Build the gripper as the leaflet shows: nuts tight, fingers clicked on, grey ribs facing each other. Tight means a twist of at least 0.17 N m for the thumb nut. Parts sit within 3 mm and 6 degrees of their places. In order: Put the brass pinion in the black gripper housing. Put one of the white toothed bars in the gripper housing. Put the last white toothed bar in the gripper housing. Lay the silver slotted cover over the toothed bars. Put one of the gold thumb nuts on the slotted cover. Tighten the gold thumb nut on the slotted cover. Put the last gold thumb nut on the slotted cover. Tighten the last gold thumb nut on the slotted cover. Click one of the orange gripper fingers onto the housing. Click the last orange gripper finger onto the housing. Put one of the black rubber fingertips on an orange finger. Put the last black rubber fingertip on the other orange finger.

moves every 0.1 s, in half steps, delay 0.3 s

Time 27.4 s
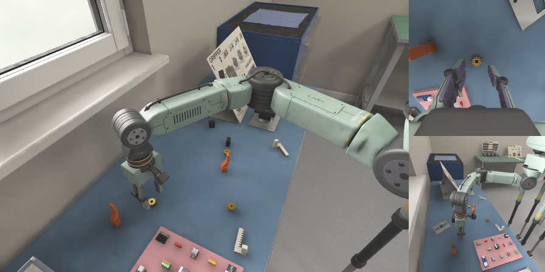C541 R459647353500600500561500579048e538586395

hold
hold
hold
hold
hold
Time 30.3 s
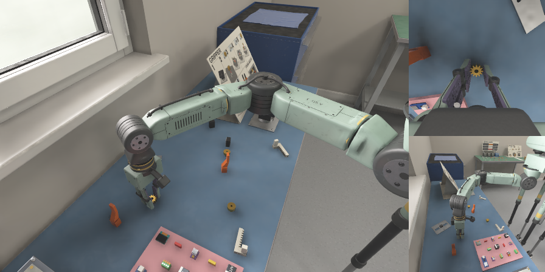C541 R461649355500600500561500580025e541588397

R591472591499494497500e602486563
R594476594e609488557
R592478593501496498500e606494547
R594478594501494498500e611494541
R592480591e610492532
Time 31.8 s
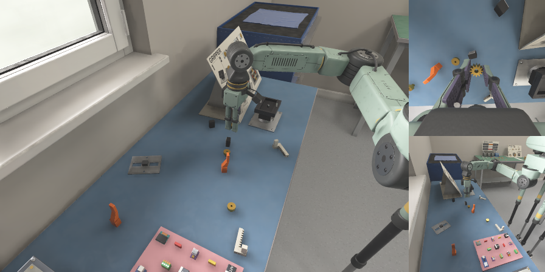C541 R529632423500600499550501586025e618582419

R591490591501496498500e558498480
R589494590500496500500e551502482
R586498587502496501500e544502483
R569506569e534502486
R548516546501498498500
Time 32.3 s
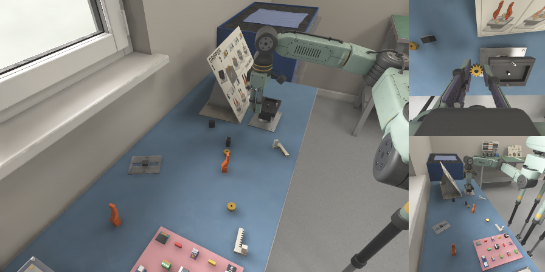C541 R553630447500600499546501589025e635582414

R524512525
hold
R500500500
hold
R500502500
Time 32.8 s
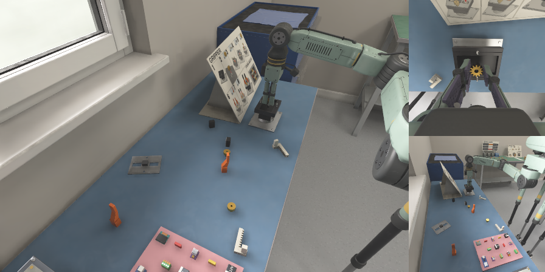C541 R564631458500600499545501589025e640583412

R500508500502500501500
R501516503
R502518501
R500516500
R500516500
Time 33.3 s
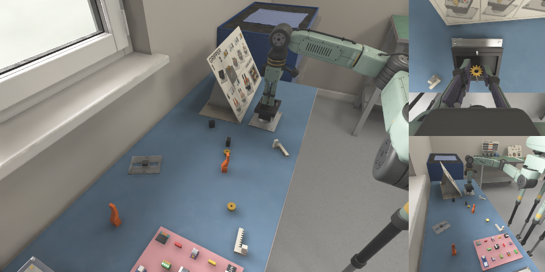C541 R564633458500600500545500589025e640584412

R500520500
R500516500
hold
hold
R500500500500500500511
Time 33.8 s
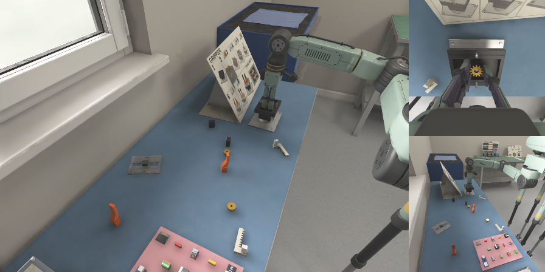C541 R564637458500600500545500589025e641587412

hold
hold
hold
hold
hold
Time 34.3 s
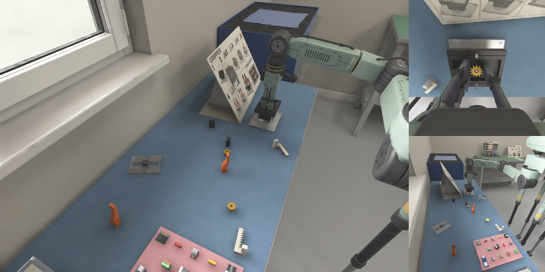C541 R564637458500600500545500589035e641587412

R501496498
R499484497500498500500
R499470493500494500500
R493470475500486500500
R485478451500474500483e511486494
R477488419500456500500e511490494
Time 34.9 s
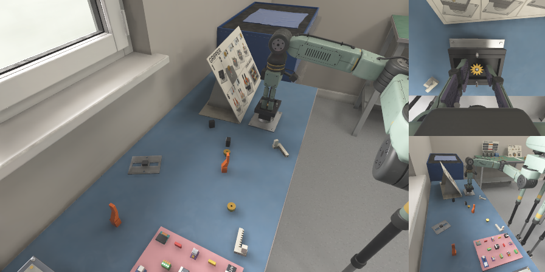C541 R564634457500600500543500590036e641585412

R470492393500440500500e510498496
R465498378500428500500e505506498
R465502374498420499500e497508503
R463506373498414499500e486514507
R462506370498410499500e476508512
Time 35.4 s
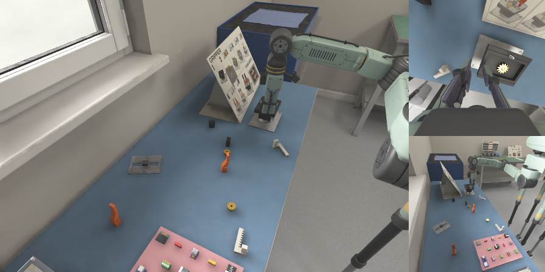C541 R557631436500600501503499600019e643584410

R463508373498410499500e465512516
R462506370498406499500e451510521
R461508372498404499500e446482521
R461508372498402499500e437466522
R464510375498404499500e417484523
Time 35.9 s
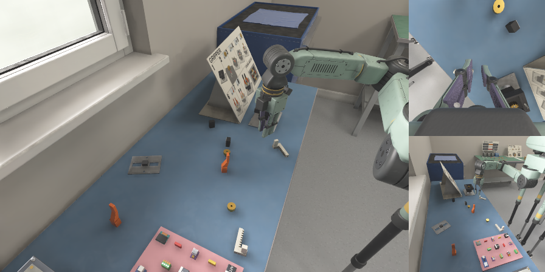C541 R548633403500600501432499573019e636586414

R464510375496406498500e400504524
R462510375498406499500e385508523
R462510375498406499500e369504514
R461510372497408501500e357504502
R463510373498410499500e348504492
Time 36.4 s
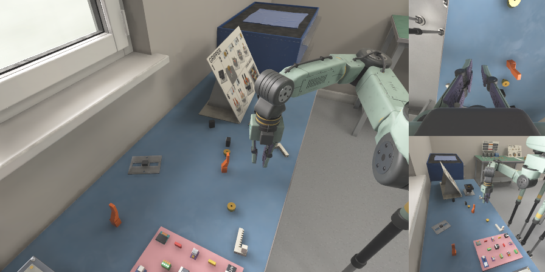C541 R539635371501600501400501496019e614582420

R464512371498412499500e337504475
R463512373498418499500e339504461
R462514375497424501500e347506447
R464514382497432501500e361504437
R471516402497446501500
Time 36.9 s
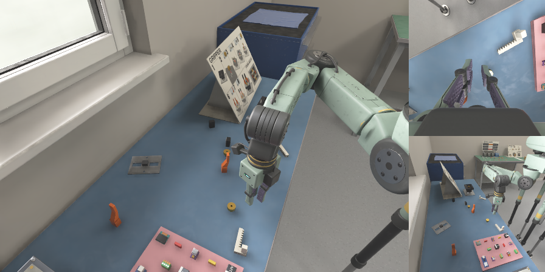C541 R529638338501600502433502426019e573582416

R478514426499462502500
R487510462499482502500
hold
hold
hold
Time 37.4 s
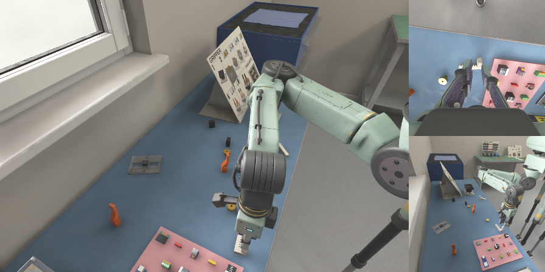C541 R523641316500600501469501405019e548584402

R500500500
hold
R500506500498500499500
R500514500
R502522501499500497500
R502526501
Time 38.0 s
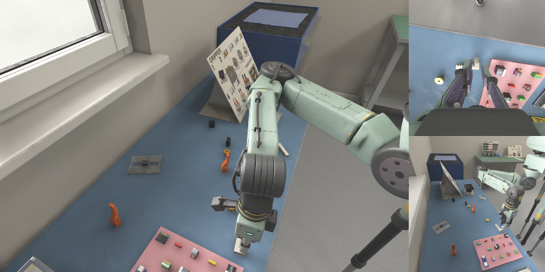C541 R523641316499600501469500405019e548584403

R500528500
R500526500
R500522500
R500514500
R500508500
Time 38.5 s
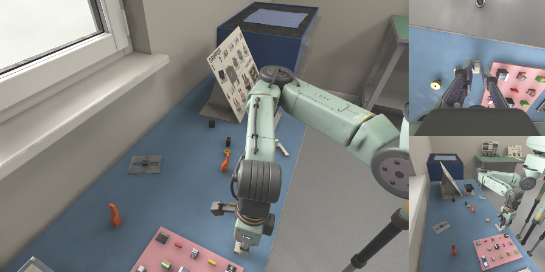C541 R523647316501600500469500405019e548588403

hold
hold
R500500500500500500481
hold
hold
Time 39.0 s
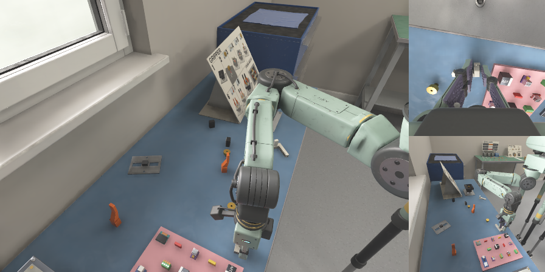C541 R523650316501600500469500405019e548589403

hold
hold
hold
hold
hold
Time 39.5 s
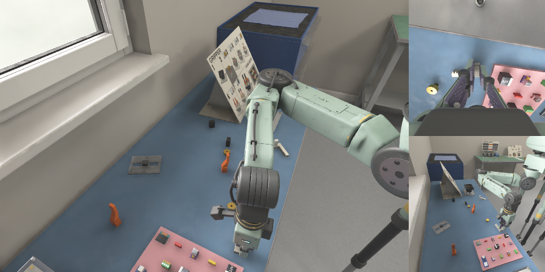C541 R523650316501600500469500405009e548589403

R502482505500504500500
R505462515500510500500
R513452542500524500500e547474532
R521452571500540500500e583470551
R527452597500556500500e616474560
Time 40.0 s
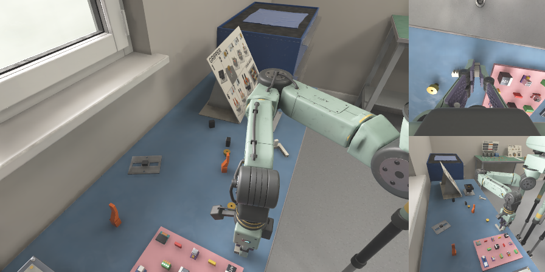C541 R523648317500600500467500406009e550588404

R533454615500566500500e644480560
R536458625501574498500e658482551
R539460628501580498500
R539464628503584499500
R539468632503588499500e654488504
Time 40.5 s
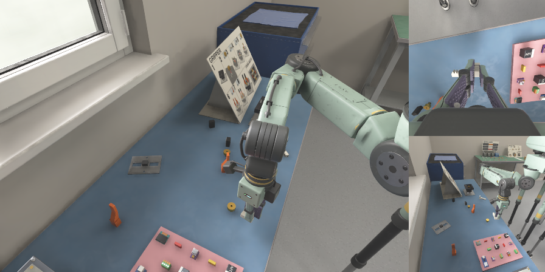C541 R530636339499600499430499429009e581582418

R538472630501590498500e642484491
R537474632501592498500e630484482
R538478634503594499500e614486475
R538480630503592499500e596484472
R539484632503594499500e581484470
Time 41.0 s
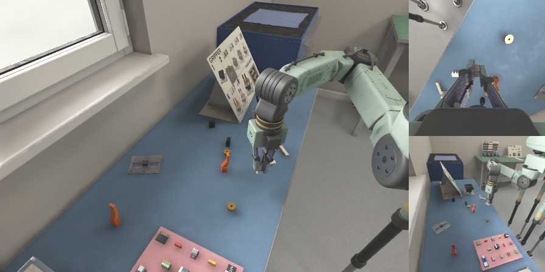C541 R540627372500600499400500498009e620579418

R539486632501592498500e570484472
R539488632503590499500e551484475
R538490634503590499500e539482479
R540496635503590499500e528486483
R537500632502586501500e515492491
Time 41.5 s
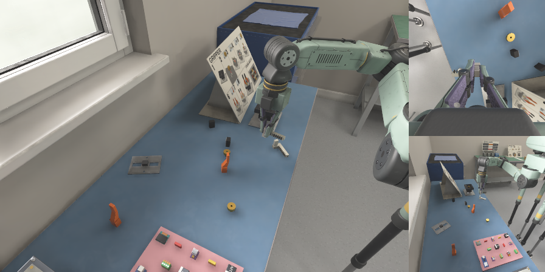C541 R550622406500600499430501572009e640576411

R537504633503582499500e503494497
R537506633503578499500e492496503
R537514632503572499500e486500507
R534520619503562499500e484504508
R525528592503550499500e480510511
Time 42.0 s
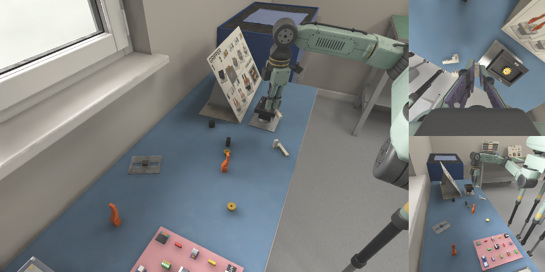C541 R560622440500600499500501600009e643574409

R515530564503534499500e483512510
R504522532502516501500
R500508511502504501500
hold
R498500499
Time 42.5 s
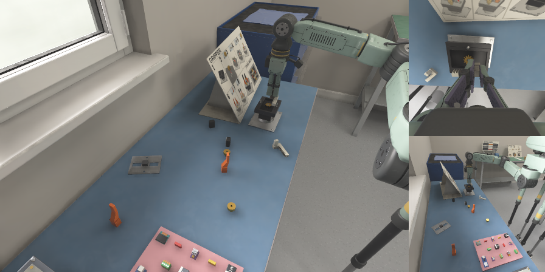C541 R568627464501600499544501590009e639576411

R498502499500500500500
hold
R497506501
R497514501501500503500
R497520501
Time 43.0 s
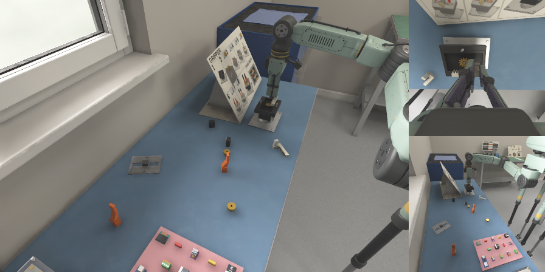C541 R568628465500600500545500589009e640576411

R500520500
R500518500
R500520500
R500522500
R500522500
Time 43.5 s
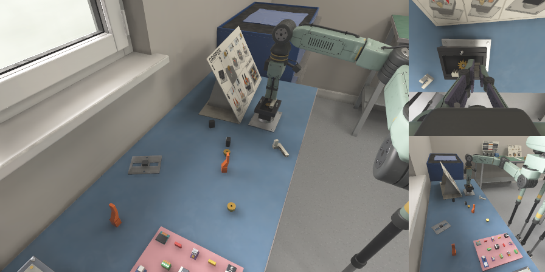C541 R567631465499600500545500590009e640579411

hold
hold
R498512499
R498502499
R499494497
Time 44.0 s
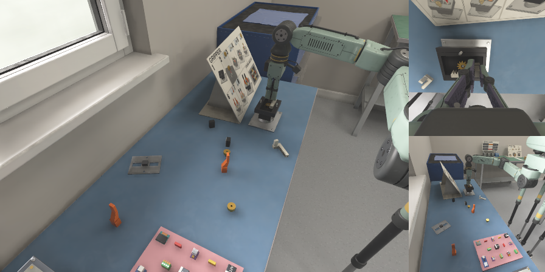C541 R567632465499600499545501589009e640579412

R500486500e498484499
R502480501
R500482500
hold
R500498500
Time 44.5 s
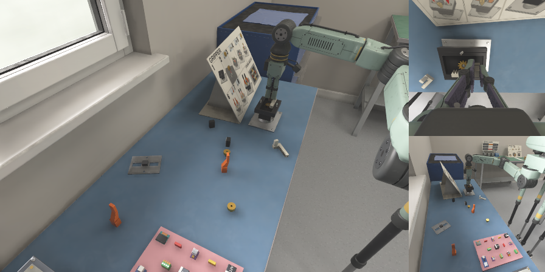C541 R567629465499600501545500589009e640577411

hold
hold
R502506501
R502514501
R503518499500502500500
R501518498
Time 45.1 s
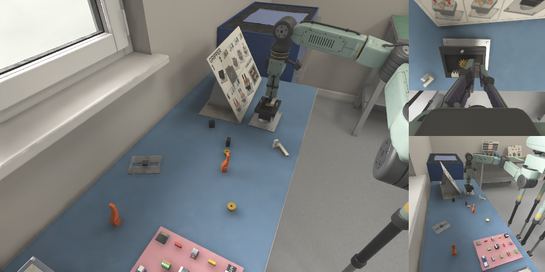C541 R567629465499600500545500589009e640577411

R500518500
R500520500
R500514500
R500506500
hold
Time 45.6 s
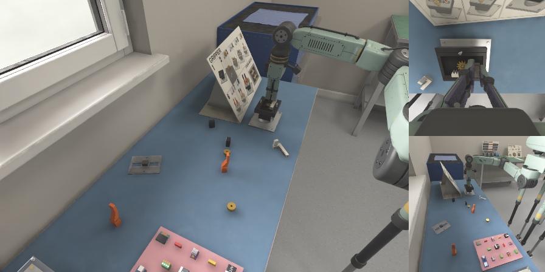C541 R568633465499600500545500589009e640580411

hold
R500500500500500500513
hold
hold
hold
hold
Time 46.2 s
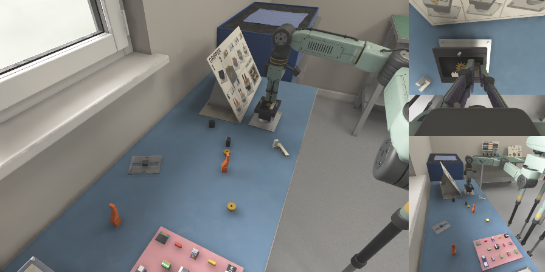C541 R568634465499600500545500589015e641580411

hold
R500486500
R500462500
R496452494500510500500e497468497
R490462483501524498500
R481480466500546500500
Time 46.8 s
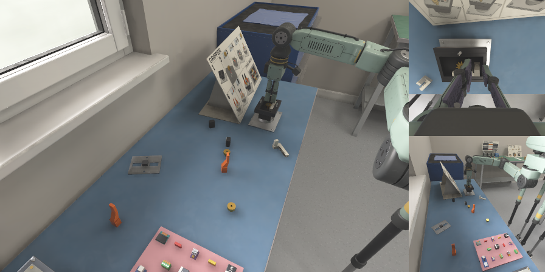C541 R568631465499600500545500589022e640579411

R473496448500566500500
R473506433500584500500e509488493
R477514428500592500500e513482490
R482518428500600500500e513484490
R485520429497602501500e513484490
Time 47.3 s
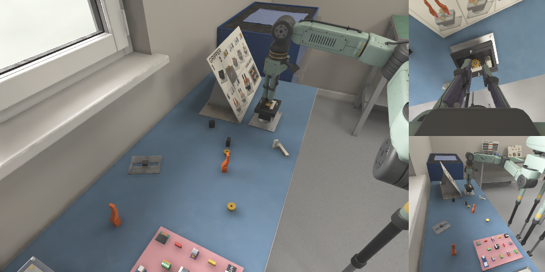C541 R563626455500600501580499560022e641574410

R492520430497600501510
R496520429499602502500
R500522431499600502500e519484486
R504524431499602502500e515478484
R509526426497602501500e520478482
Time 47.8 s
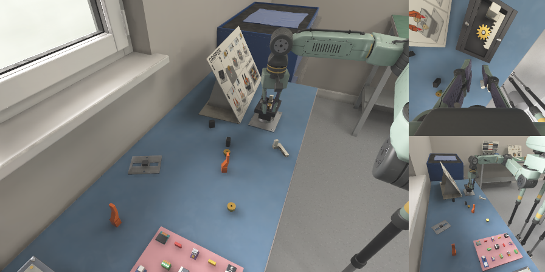C541 R559631437501600501597500477026e645569407

R516528424497600501500e523482479
R517528431499588502500
R518528445500570500500
R512520464498546499500
R507512483498522499500
